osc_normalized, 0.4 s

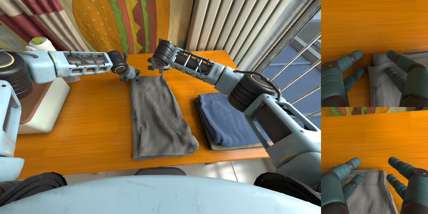R 656 10 102, 64 10 -76, 8 -99 -6, 48, tips 18 -32 131, 19 32 131, -19 32 131, -19 -32 131. L 644 168 26, 50 -6 -86, -1 -100 7, 42, tips 19 29 131, 19 -30 131, -19 -29 131, -19 29 131. Base. Head 0 58. Camera 122 0 535, 53 0 -85, 0 -100 0

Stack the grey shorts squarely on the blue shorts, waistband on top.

[0.014, 0.008, -0.166, -0.002, 0.002, 0.099, 0.04, 0.000, -0.006, 0.000, 0.000, 0.008, 0.000, 0.000, 0.008, 0.000, 0.000, -0.012, 0.000, 0.000, 0.000, 0.000, 0.000, 0.000, 0.000, 0.24, 0.000, 0.000, 0.000, 0.000, 0.000, 0.000, 0.000, 0.000, 0.000, 0.000, 0.000, 0.000, 0.000, 0.000, 0.000, 0.000, 0.000]
